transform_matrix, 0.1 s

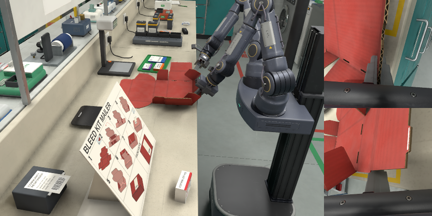R 427 -160 56, 49 58 -65, 16 -80 -58, 0. L 414 73 31, 58 -13 -81, -82 -10 -57, 3. Base. Camera 471 1431 744, 7 -86 -50, -100 -9 3
right matrix: 0.854 0.163 0.494 0.427 -0.182 -0.796 0.578 -0.160 0.487 -0.583 -0.650 0.056; gripper: 0.000
left matrix: 0.006 -0.816 0.579 0.414 -0.987 -0.098 -0.128 0.073 0.162 -0.570 -0.805 0.031; gripper: 0.003
base: 0.000 0.000 0.000

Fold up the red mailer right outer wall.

right matrix: 0.853 0.163 0.495 0.433 -0.183 -0.796 0.577 -0.146 0.488 -0.583 -0.649 0.086
left matrix: -0.004 -0.818 0.576 0.413 -0.988 -0.087 -0.130 0.073 0.157 -0.569 -0.807 0.031; gripper: 0.000
